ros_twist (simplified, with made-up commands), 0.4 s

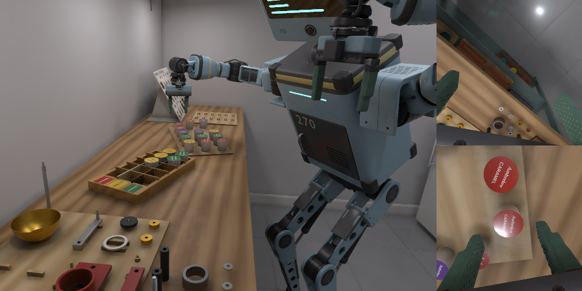R 403 -582 117, -1 0 -100, 99 -11 -1, 60. L 385 311 327, 0 0 -100, 0 100 0, 110. Base. Camera 888 750 421, -44 -84 -31, -89 45 5

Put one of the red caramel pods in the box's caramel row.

right_twist: {linear: {x: -0.006, y: -0.015, z: 0.000}, angular: {x: 0.00, y: 0.00, z: 0.00}}
right_gripper: {position: 0.060}
left_twist: {linear: {x: 0.000, y: 0.000, z: 0.000}, angular: {x: 0.00, y: 0.00, z: 0.00}}
left_gripper: {position: 0.110}
cmd_vel: {linear: {x: 0.000, y: 0.000}, angular: {z: 0.000}}
